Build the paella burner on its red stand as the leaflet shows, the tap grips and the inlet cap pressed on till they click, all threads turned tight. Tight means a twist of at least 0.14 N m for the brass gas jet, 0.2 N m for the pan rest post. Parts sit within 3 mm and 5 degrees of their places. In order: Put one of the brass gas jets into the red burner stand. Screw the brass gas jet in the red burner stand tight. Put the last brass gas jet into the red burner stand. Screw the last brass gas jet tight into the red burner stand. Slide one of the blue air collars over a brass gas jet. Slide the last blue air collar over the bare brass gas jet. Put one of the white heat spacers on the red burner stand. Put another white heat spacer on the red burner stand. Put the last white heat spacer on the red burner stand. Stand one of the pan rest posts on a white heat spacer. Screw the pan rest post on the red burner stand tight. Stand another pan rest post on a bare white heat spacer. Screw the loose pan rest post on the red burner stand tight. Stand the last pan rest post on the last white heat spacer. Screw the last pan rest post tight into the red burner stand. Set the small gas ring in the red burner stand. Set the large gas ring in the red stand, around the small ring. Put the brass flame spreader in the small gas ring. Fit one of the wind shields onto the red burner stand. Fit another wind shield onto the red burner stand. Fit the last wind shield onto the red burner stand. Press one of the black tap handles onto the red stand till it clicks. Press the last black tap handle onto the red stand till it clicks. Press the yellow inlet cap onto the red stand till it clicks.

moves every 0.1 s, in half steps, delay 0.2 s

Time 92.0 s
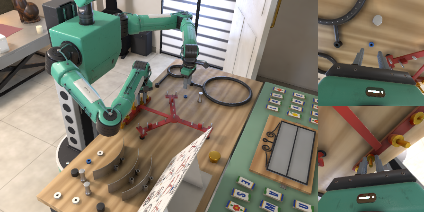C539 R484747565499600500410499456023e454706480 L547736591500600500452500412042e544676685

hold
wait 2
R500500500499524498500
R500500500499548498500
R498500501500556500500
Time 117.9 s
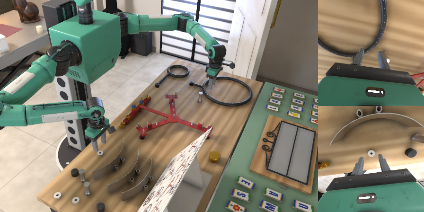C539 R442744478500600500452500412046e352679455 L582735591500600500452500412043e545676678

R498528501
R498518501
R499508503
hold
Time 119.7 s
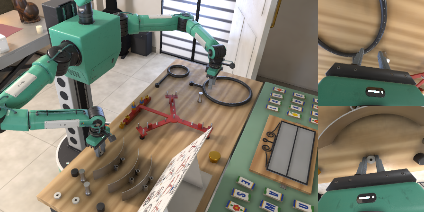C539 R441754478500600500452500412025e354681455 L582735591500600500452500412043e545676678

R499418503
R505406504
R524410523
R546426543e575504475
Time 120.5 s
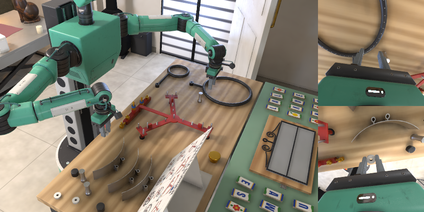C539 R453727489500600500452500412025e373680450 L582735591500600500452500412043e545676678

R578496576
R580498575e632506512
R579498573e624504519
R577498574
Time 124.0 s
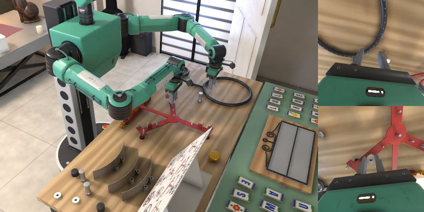C539 R526735555500600500452500412025e465689487 L582735591500600500452500412043e545676679

R498506501
R497508499
R497508499
R497508499
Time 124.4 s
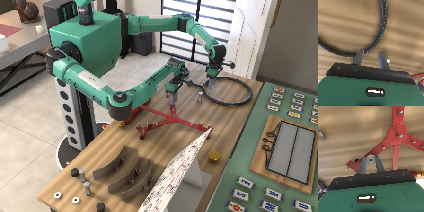C539 R526737556500600500452500412025e465689487 L582735591500600500452500412043e545676679

R496508500
R497508499
R497508499
R497508499e500500500
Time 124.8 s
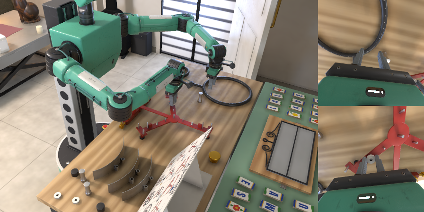C539 R526740555500600500452499412025e465691487 L582735591500600500452500412043e545676679

R497506499
R497506499
R497508499
hold
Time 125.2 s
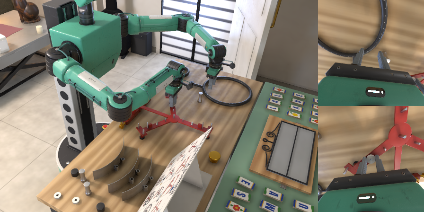C539 R526741555500600500452500412025e465691487 L582735591500600500452500412043e545676679

R497500499
hold
hold
R497500499500500500512
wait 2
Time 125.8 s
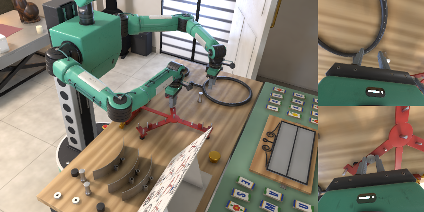C539 R526742555500600500452500412025e465692487 L582735591500600500452500412043e545676679

hold
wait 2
R497468499
R495440496
R479430477
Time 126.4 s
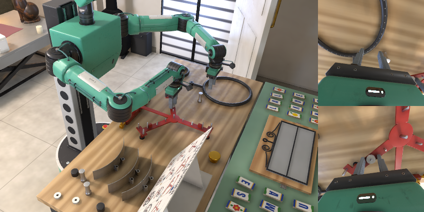C539 R526743555500600500452499412037e465692487 L582735591500600500452500412043e545676679

R458432457500500500509
R443448438
R434470424e434488433
R429486420e424492432
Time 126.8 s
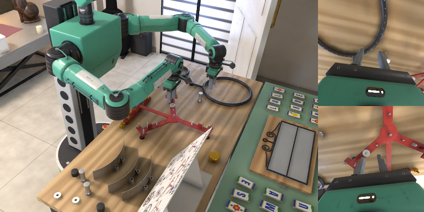C539 R521727549500600499452500412046e458685478 L582735591500600500452500412043e545676678

R427494421e420498437
R427498421501500502500e412506439
R427500421e408502443
R428500421
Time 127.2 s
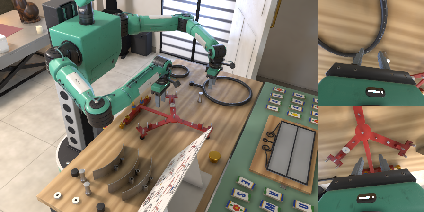C539 R505724532501600500452500412046e440684464 L582736591500600500452500412043e545676679

R428500421
R429500420
R429500420
R427498421501500502500
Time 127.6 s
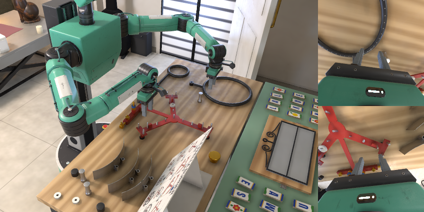C539 R490725514501600500452500412046e417684453 L582735591500600500452500412043e545676679

R427498421
R430500422
R428500423e395486496
R428498423e394484501
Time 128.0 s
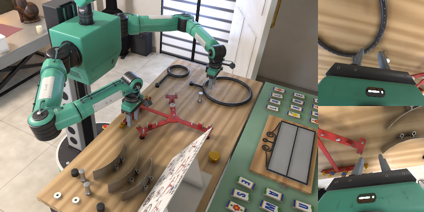C539 R476725498500600500452500412046e398683449 L582735591500600500452500412043e545676678

R428498423500500500500e397486508
R430500422e403488514
R430500422e406490519
R429500425e412486523
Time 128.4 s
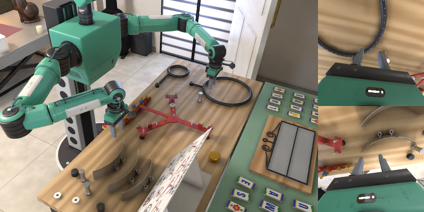C539 R460725481500600500452501412046e373680450 L582735591500600500452500412043e545677678

R430500422
R430498422
R429498425
R429498425500500500500
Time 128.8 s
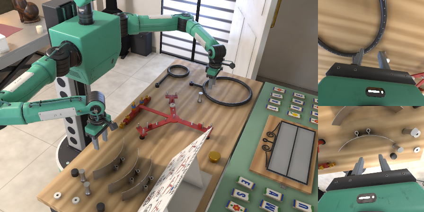C539 R444725463501600500452500412046e352677455 L582735591500600500452500412043e545676678

R430498422
R430500422
R428502423e461498521
R429504425e469498522
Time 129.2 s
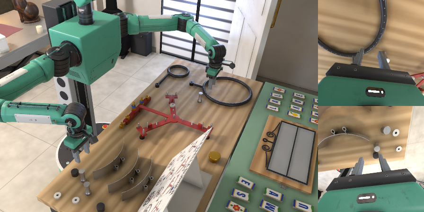C539 R429725445501600500453501412046e337673462 L582735591500600500452500412043e545676678

R432510425
R440524435
R452534449
R473538471
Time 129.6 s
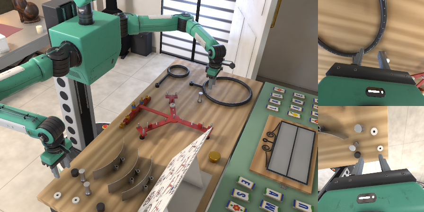C539 R413727428501600500453501412046e329671467 L582735591500600500452500412043e545676678

R491534491
R498518501500500500500
R500504504
hold
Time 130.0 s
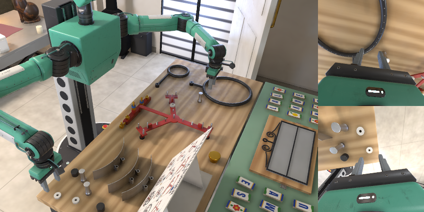C539 R407735420501600500453500412046e328671468 L582735591500600500452500412043e545676678

hold
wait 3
R501496506
hold
hold
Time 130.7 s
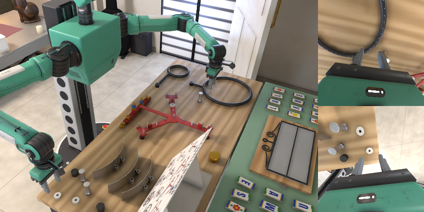C539 R407736420501600500452501412046e328671468 L582735591500600500452500412043e545676678

R503520505
R505542509499500503500
R505552509
R503552505
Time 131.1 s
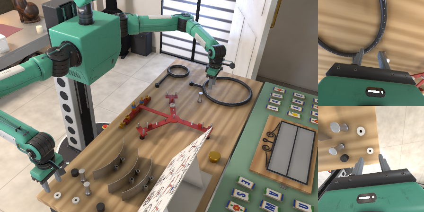C539 R407738421501600500452501412046e328671468 L582735591500600500452500412043e545676678

R501546502
R499536503
R499526503
R499518503
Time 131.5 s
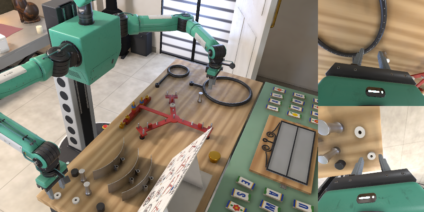C539 R408749421499600500452500412046e331671466 L582735591500600500452500412043e545676678

R500508504
hold
hold
hold
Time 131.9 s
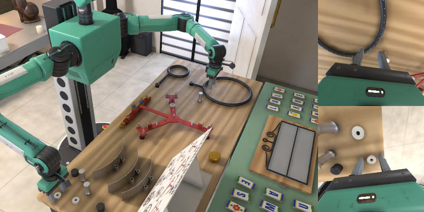C539 R408754422499600500452500412046e332671465 L582735591500600500452500412043e545676678

R498498501500500500460
R498498501500500500460
R499498503500500500460
hold
hold
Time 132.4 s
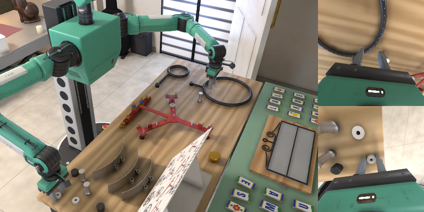C539 R408754422500600500452500412027e332671466 L582735591500600500452500412043e545676678

hold
R501472502
R501444502
R499416503e486504508
R504402507
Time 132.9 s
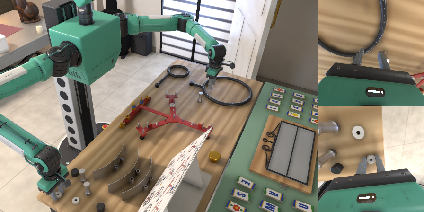C539 R408750422499600500452500412027e331671466 L582735591500600500452500412043e545676678

R522408524
R544426547
R564448563
R571470573500500500500
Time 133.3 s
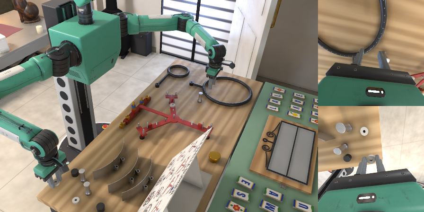C539 R412731425500600500452500412027e330672467 L582735591500600500452500412043e545676678

R576484577
R577490579
R577494579499500498500
R575494580
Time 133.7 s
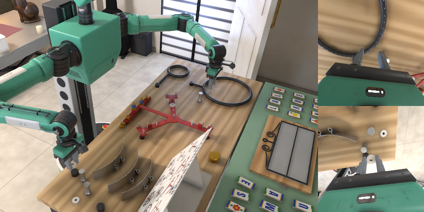C539 R426725439499600500452500412027e337673462 L582735591500600500452500412043e545676678

R574494578
R577494579
R576494577
R577496579
